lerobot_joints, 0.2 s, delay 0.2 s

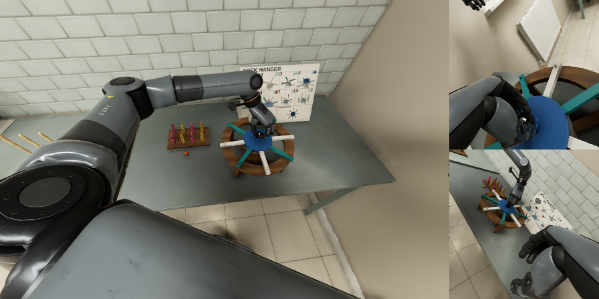R joints 57 129 -56 116 149 -60 -56, 419 -418 1153, 1 0 -100, 62 79 0, 38, tips 17 20 124, 26 74 124, 6 74 124, -13 40 67. L joints 69 47 -68 88 111 -62 -56, 572 37 959, 1 0 -100, 19 98 0, 19, tips 18 -27 123, 25 -62 124, 6 -63 123, -14 -43 56. Torso joints 700. Base. Camera 116 27 1445, 55 20 -81, 35 -94 0
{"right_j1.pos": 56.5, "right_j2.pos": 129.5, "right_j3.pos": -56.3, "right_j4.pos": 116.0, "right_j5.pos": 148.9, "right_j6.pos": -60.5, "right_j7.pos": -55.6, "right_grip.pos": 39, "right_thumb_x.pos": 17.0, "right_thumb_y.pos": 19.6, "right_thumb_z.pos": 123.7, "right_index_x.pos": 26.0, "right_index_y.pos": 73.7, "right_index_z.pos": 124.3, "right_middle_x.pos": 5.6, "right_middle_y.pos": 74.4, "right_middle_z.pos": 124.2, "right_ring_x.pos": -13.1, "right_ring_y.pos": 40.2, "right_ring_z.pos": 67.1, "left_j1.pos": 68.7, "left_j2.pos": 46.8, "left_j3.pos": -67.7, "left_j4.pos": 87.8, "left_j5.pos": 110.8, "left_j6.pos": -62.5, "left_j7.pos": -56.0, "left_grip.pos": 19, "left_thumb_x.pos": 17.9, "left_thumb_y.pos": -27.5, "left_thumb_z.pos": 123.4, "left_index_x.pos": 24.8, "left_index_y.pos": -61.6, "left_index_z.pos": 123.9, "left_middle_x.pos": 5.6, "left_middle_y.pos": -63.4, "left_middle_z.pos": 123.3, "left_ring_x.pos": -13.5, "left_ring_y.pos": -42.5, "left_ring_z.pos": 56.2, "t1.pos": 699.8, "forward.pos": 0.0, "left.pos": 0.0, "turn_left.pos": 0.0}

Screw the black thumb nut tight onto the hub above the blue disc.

{"right_j1.pos": 56.4, "right_j2.pos": 129.1, "right_j3.pos": -56.3, "right_j4.pos": 115.5, "right_j5.pos": 148.8, "right_j6.pos": -60.7, "right_j7.pos": -55.7, "right_grip.pos": 40, "right_thumb_x.pos": 16.9, "right_thumb_y.pos": 19.0, "right_thumb_z.pos": 123.9, "right_index_x.pos": 26.3, "right_index_y.pos": 74.0, "right_index_z.pos": 124.2, "right_middle_x.pos": 5.6, "right_middle_y.pos": 74.6, "right_middle_z.pos": 124.3, "right_ring_x.pos": -13.1, "right_ring_y.pos": 40.2, "right_ring_z.pos": 67.5, "left_j1.pos": 75.6, "left_j2.pos": 25.1, "left_j3.pos": -65.5, "left_j4.pos": 56.1, "left_j5.pos": 113.6, "left_j6.pos": -98.6, "left_j7.pos": -105.3, "left_grip.pos": 4, "left_thumb_x.pos": 18.3, "left_thumb_y.pos": -45.5, "left_thumb_z.pos": 117.4, "left_index_x.pos": 23.9, "left_index_y.pos": -53.8, "left_index_z.pos": 120.9, "left_middle_x.pos": 5.6, "left_middle_y.pos": -56.4, "left_middle_z.pos": 120.3, "left_ring_x.pos": -13.4, "left_ring_y.pos": -42.6, "left_ring_z.pos": 56.1, "t1.pos": 699.5, "forward.pos": 0.0, "left.pos": 0.0, "turn_left.pos": 0.0}
